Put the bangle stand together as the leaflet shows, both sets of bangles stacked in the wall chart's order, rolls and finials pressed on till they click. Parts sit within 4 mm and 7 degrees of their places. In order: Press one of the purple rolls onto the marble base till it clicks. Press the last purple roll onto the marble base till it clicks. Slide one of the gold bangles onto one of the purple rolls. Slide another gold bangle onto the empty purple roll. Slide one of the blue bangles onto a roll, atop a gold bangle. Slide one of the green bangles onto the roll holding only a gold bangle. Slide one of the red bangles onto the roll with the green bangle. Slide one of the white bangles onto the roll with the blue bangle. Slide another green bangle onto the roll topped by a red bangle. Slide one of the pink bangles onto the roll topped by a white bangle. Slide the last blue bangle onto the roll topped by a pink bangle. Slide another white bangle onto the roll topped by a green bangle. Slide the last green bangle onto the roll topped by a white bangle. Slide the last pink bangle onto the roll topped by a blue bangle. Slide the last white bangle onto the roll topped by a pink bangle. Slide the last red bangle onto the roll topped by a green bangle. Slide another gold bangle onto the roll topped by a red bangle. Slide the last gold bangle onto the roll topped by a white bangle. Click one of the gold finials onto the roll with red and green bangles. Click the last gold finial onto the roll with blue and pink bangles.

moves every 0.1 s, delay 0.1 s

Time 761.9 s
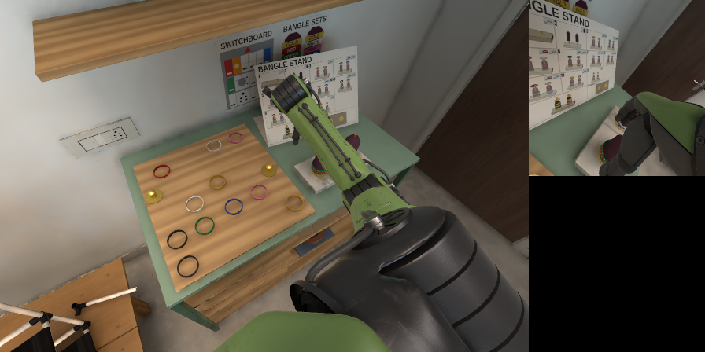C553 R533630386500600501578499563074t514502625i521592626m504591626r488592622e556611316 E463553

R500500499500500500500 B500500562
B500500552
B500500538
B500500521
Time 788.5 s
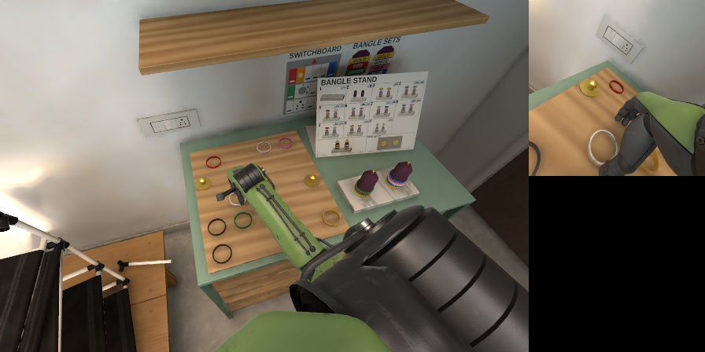C553 R477674362500600501462499592075t515502625i521591625m504592626r487592621e533634282 E463553

R500506499t500504500i500497500m500497500r500497500
R500511498500499500500m500499499
R500515498t500502500m500497500
R499516499500499500500t500503500i500498500m500499500r500494500
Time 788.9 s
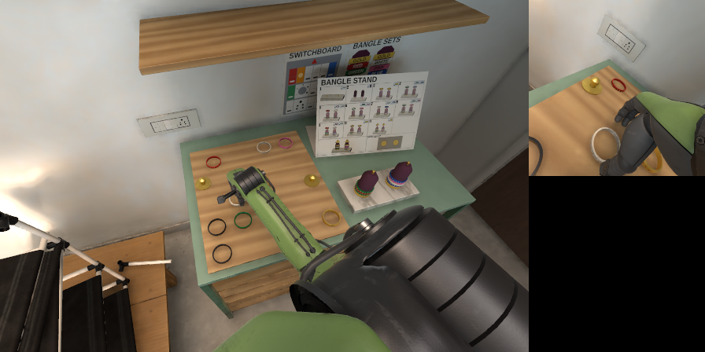C553 R477677361500600501461499592069t515505624i521589625m504590625r487590621e533634281 E463553

R499514499t500507500i499495500m500497500r500494500
R500510500501499500500i500493500m500493500r500495500
R500506500t500504500i500495500m500489500r500495500
R500504499500500500500t500504500i500495500m500495500r500495500
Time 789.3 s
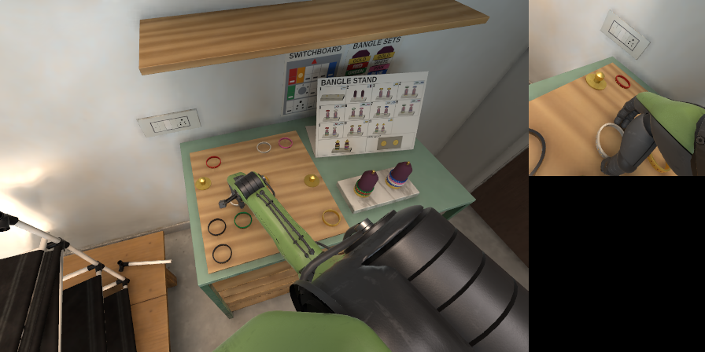C553 R477682362500600501459499591060t515509624i521583625m504584625r487583621e532634281 E463553

R501504500t500504500i500495500m500495500r500495500
Rt501502500i500499500m500499500r500495500
Rt502507500i500498500m500498500
R502498500t502508500
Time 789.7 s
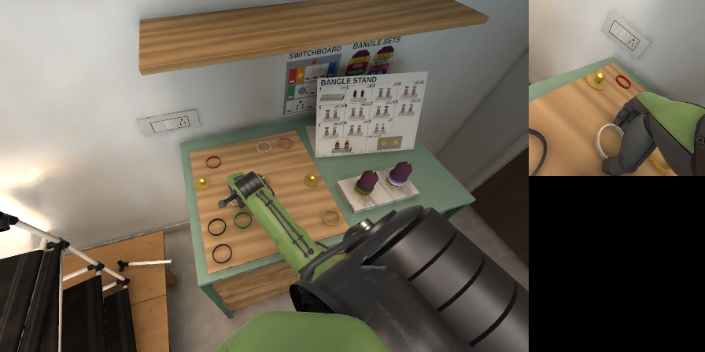C553 R476682361500600501460499591056t514509624i521580625m504579625r487577621e532634281 E463553

R502492500t502509500i500496500m500498500r500498500
R503480502502501500500m500497500
R508472502503501500500t500508499i500494499m500496499r500498500
R522471503508499498500
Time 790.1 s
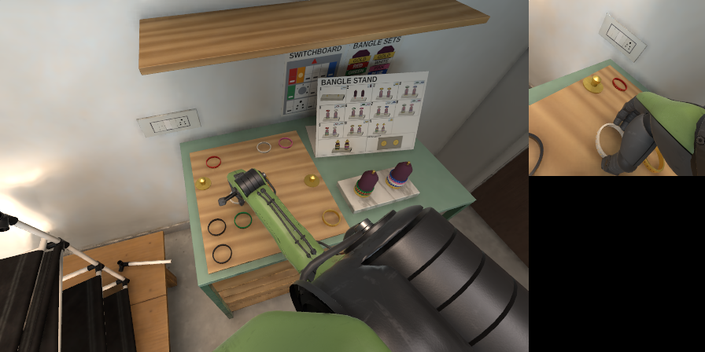C553 R478676361500600502460498592054t515511624i521581626m504579626r487574621e533634281 E463553

R536475505513496496500
R545483507516494496500
R549491508516493495500
R552496508516492495500
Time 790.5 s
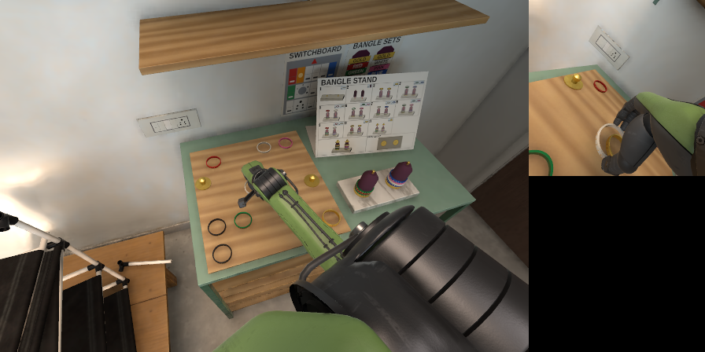C553 R493667365504598522454482587053t515511624i521580625m504579625r487573621e549633279 E463553

R553497509515490495500
R553498510513488495500
R552497512511487494500
R551496513508486494500
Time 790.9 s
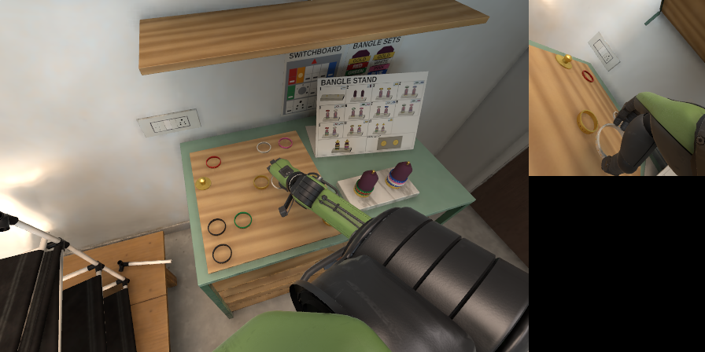C553 R516666369506590542439469573053t515511624i521580625m504579625r487573621e577621280 E463553

R549494514505485494500t499508500i500496500
R549493514503484494500
R549493515500483494500
R548491514497483493500
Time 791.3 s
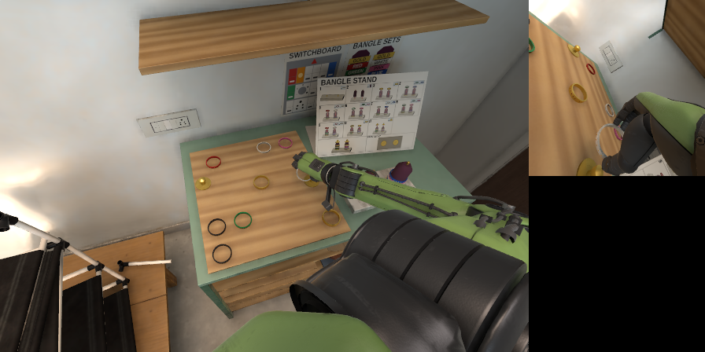C553 R538663376503587549421471555054t514511624i521580625m504579625r487573621e597597289 E463553

R546488514495484492500
R543486514494485492500
R542484513493485492500
R541482510492485492500
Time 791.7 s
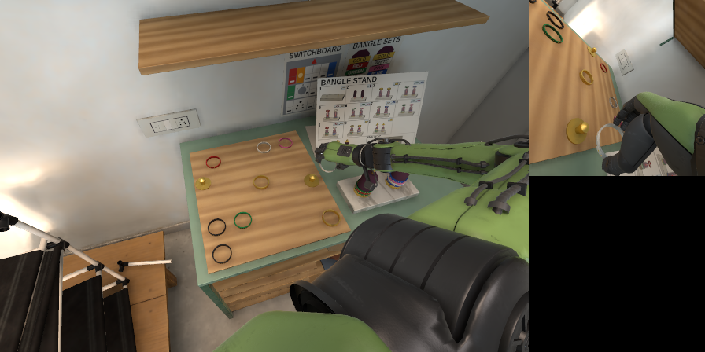C553 R558658382501590544408484536054t514511624i521580625m504579625r487573621e602572303 E463553

R540480508491485492500
R538478506490486492500
R535477503490486493500
R530476499489487494500
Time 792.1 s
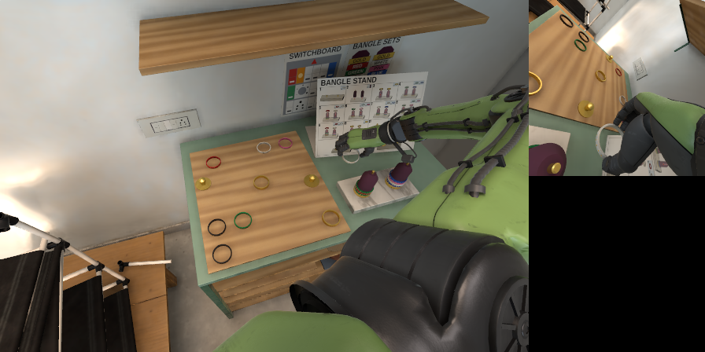C553 R575649385504595532401499515054t514511624i521580625m504579625r487573621e596557314 E463553

R525478493488487495500
R520488479485489499500
R515499466484494502500
R512509464486502504500
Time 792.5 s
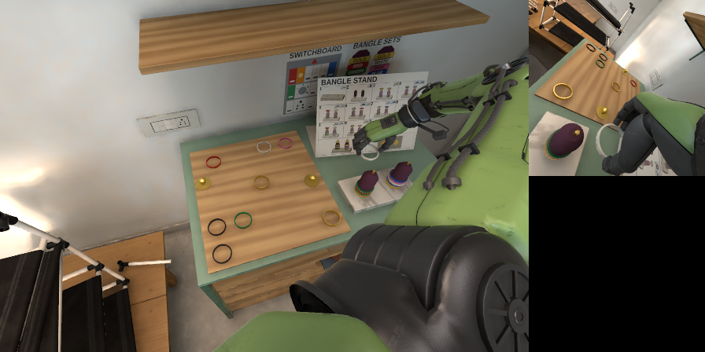C553 R585642378503599513400503497054t514511624i521580625m504579625r487573621e591551321 E463553

R508516469489509504500
R504518482493513503500
R501516494497514501500
R500512500500512500500
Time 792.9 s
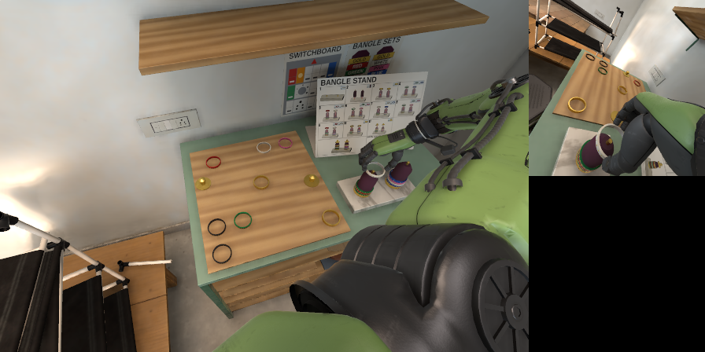C553 R588648368499600500401499511054t514511624i521580625m504579625r487573621e594554318 E463553

R499508500501509500500
hold
R500501500t501508500i499496500m501497500
hold
